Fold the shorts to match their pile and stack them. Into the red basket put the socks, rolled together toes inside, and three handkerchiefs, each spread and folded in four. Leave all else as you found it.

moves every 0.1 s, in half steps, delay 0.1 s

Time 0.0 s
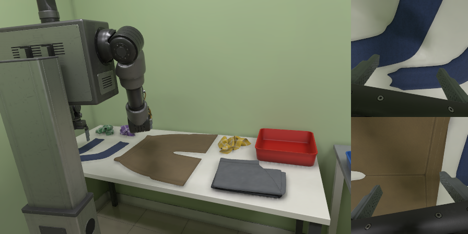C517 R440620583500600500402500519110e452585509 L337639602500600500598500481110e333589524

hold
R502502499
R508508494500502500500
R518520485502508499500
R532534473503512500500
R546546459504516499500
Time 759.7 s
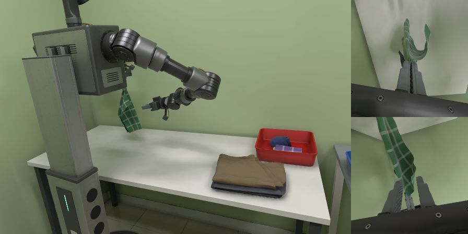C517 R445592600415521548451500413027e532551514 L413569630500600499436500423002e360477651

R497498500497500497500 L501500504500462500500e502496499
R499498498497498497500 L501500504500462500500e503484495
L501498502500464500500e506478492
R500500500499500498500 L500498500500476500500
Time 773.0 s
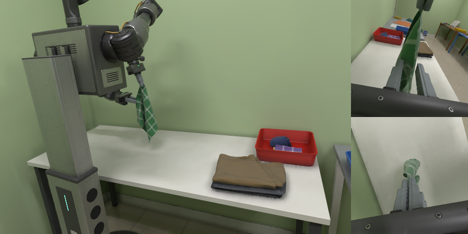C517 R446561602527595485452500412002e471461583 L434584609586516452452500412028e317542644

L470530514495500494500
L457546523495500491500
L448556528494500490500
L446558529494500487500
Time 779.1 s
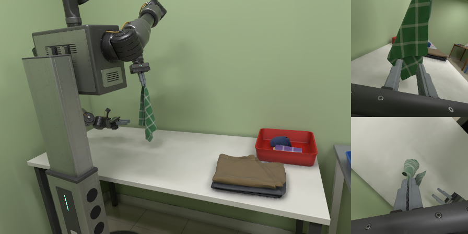C517 R448561605515596476415500448002e475463583 L414619618596495474474500404028e308567622

R504498507501534502500 L507498489500482500500
R504500507501534502500 L508498488500484500500
R505500506500534500500 L508498491500484500500
R505500506502534499500 L511500491500484500500
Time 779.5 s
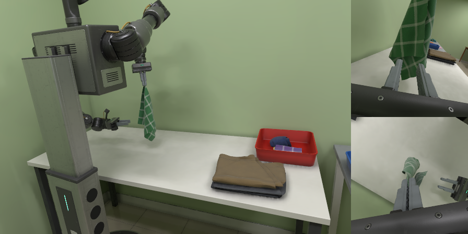C517 R449561607508596474404500472002e481466582 L416619615599495486486500401028e305570618

R505500506503534500500 L509500489500484500500
R504500507503534500500 L508498488500484500500
R504500507501530502500 L508498491500484500500
R501500504500520500500 L505498493
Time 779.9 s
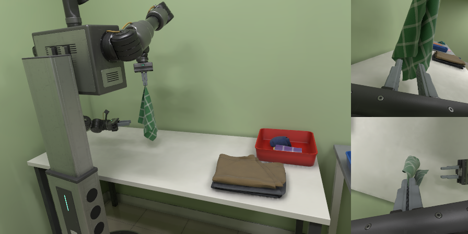C517 R450561608502597474400500494002e485469582 L418618613600495497497500400028e304573614

R501500502
R500500500500502500500 L500500500
hold
hold
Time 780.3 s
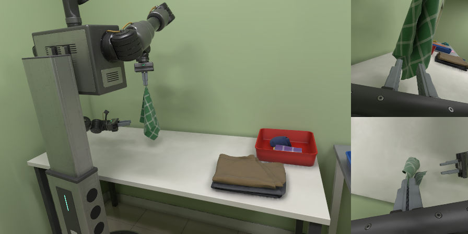C517 R450561609501597474400500498002e486469582 L418618613600495498498500400028e304573613

hold
hold
L502500499
hold
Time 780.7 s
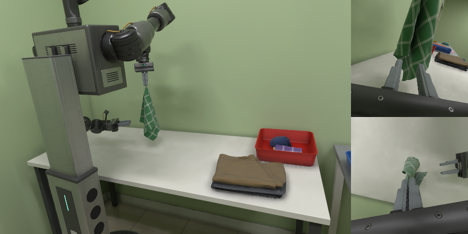C517 R450561609501597474400500498002e486469582 L418618613600495498498500400028e304573613

hold
hold
hold
hold
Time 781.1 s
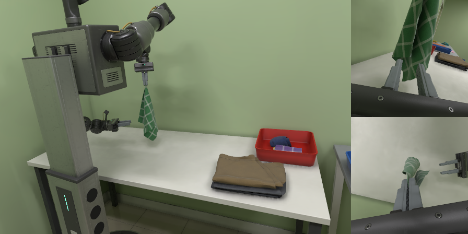C517 R450561609501597474400500498002e486469582 L418619613600495498498500400028e304574613

hold
hold
hold
hold
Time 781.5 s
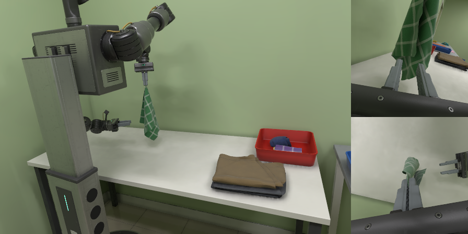C517 R450561609501597474400500498002e486469582 L418619613600495498498500400028e304574613

hold
hold
hold
L522496498
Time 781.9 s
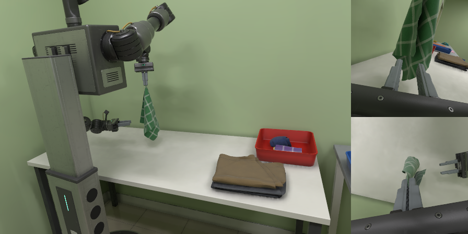C517 R450561609501597474400500498002e486469582 L418619613600495498498500400028e304574613

L546496498
L561494498
L561496498
L561494498
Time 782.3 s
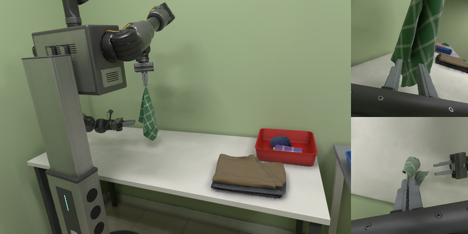C517 R450561609501597474400500498002e486469582 L428618613600495498498500400028e311576613

L557494499e546510505
L537496500e532506507
Re496494498 Le514502504
hold
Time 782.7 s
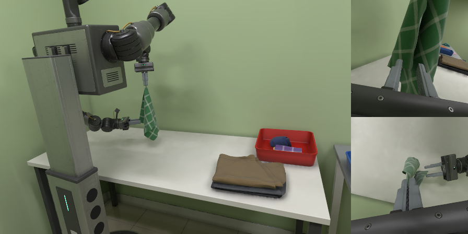C517 R450561609501597474400500498002e486469582 L436617613600495498498500400028e318578614

hold
L499500498
hold
hold
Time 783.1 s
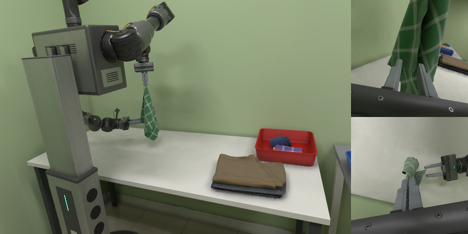C517 R450561609501597474400500498002e485468581 L436617613600495498498500400028e318578614

hold
hold
hold
hold
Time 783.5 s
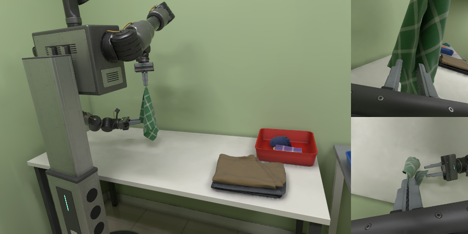C517 R450561609501597474400500498002e485468581 L436617613600495498498500400028e318578614

hold
hold
hold
hold
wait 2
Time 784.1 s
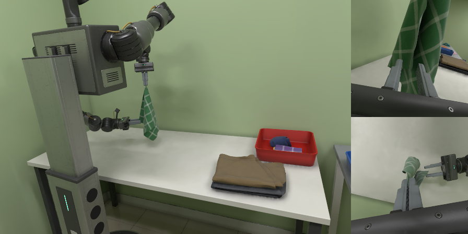C517 R450561609501597474400500498002e485468581 L436617613600495498498500400028e318578614

hold
hold
hold
hold
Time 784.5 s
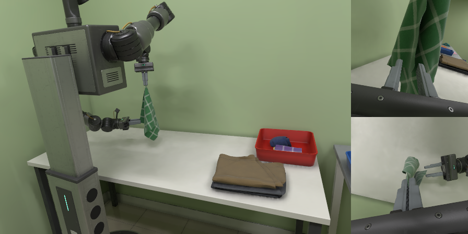C517 R450561609501597474400500498002e485468581 L436617613600495498498500400028e318578614

hold
hold
hold
hold
hold
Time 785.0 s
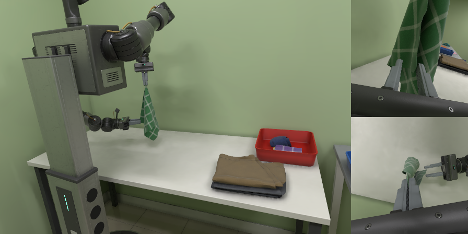C517 R450561609501597474400500498002e485468581 L436617613600495498498500400028e318578614

hold
hold
hold
hold
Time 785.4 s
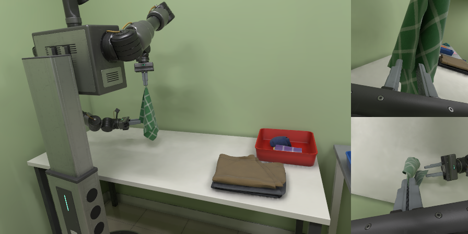C517 R450561609501597474400500498002e485468581 L436617613600495498498500400028e318578614

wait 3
L502500499500500500472
L504500499
hold
hold
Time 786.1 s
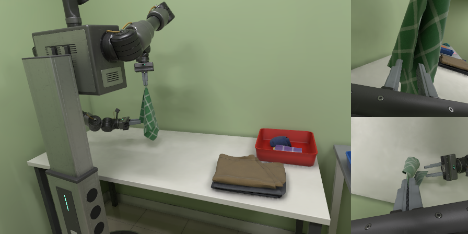C517 R450561609501597474400500498002e485468581 L436617613600495498498500400024e318578614

hold
hold
hold
hold
R504504492503486500500 L490494503501506507500
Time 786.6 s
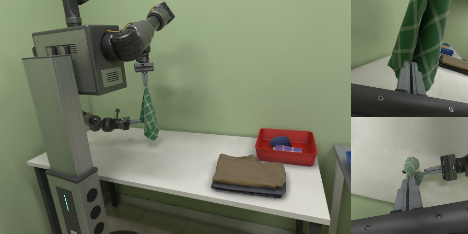C517 R450561609501597474400500498002e485468581 L436617613600495498498500400002e318578614

R506508485506474500500 L478490505503512516500
R506510479507466502500 L470488507504516523500
R505510481507466502500 L470490507504518523500
R506510479507464502500 L470488507504518523500
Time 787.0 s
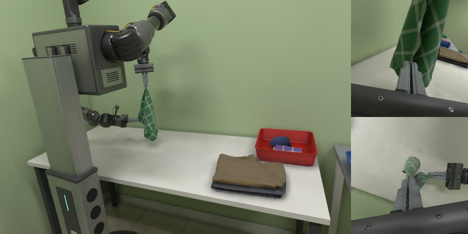C517 R451562606504597478402500481002e487468581 L432615614599506491491501400002e314572620

R507510481506464500500 L470488507504518523500
R507512481504464502500 L468488506502516524500
R505512481505466503500 L470488507504516523500
R503512479509468505500e521494488 L469484503504516523500
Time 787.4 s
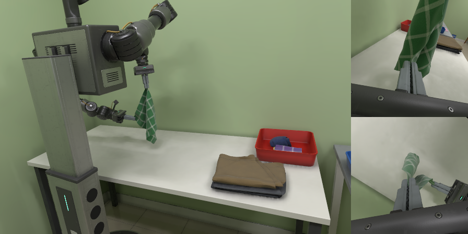C517 R452565602508598484411500455002e490467579 L425613615595524479479500402002e308558631

R502514477512472508500e533498483 L469478500506514523500
R502514477513476512500e540502479 L469474497508512525500
R501516476514476514500 L469476497509512524500
R502514477514476514500 L469476497509512524500
